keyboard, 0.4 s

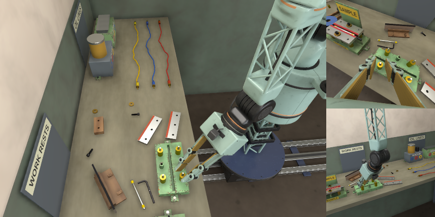R 80 767 348, -58 76 -30, -45 1 89, 34. Base. Camera 849, 0 77 64, 100 0 0

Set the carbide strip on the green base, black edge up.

> a55 r30 s5 k8 e14 l11 x12
